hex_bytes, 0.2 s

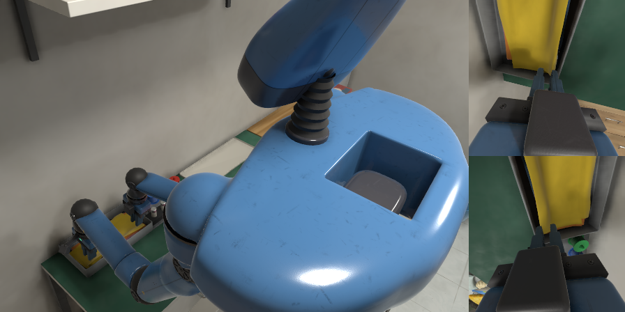R -291 1037 950, -11 99 9, -78 -14 60, 15. L -414 1038 790, -12 99 8, 78 14 -61, 15. Base. Camera 1113, 4 60 80, 100 -7 0

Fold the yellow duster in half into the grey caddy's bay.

8007EE70B7C8801800C8C7FD80B7058238087FFC92800800800
